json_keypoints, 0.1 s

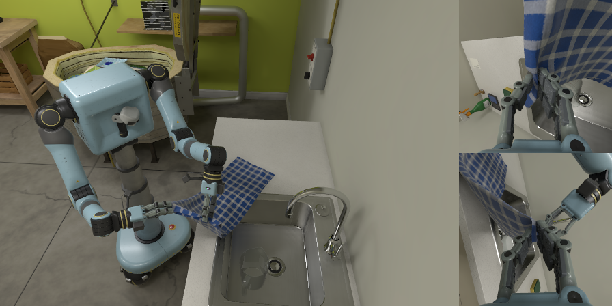R 574 -62 1126, 29 95 -15, 31 6 95, 3. L 684 15 1112, 31 -47 -83, -49 67 -56, 6. Camera 1243 -339 2031, -56 47 -68, 65 76 -1
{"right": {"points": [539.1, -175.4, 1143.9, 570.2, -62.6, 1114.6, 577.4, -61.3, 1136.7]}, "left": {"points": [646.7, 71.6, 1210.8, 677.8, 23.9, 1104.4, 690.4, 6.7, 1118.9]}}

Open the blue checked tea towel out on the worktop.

{"right": {"points": [537.0, -176.6, 1198.9, 564.8, -63.9, 1167.0, 572.7, -62.4, 1185.3]}, "left": {"points": [639.3, 76.5, 1253.5, 672.7, 24.8, 1149.8, 684.4, 8.9, 1164.3]}}
